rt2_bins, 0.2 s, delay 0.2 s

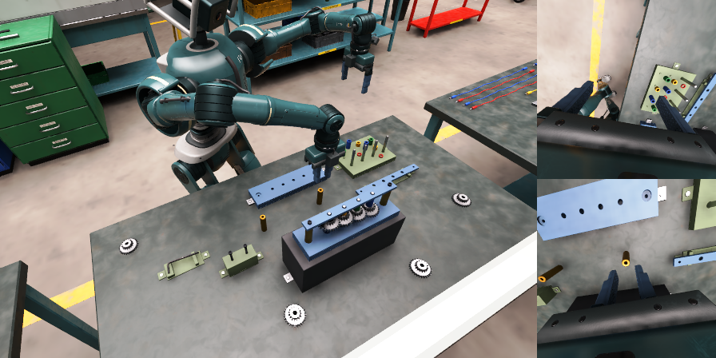R 493 -64 128, -1 -1 -100, 48 88 -1, 31. L 418 360 218, -1 2 -100, 86 -51 -1, 110. Base. Camera 722 -667 779, -41 56 -72, 84 54 -6

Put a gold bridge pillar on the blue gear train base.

0 128 128 124 128 128 128 184 128 128 128 128 128 128 0 128 128 128
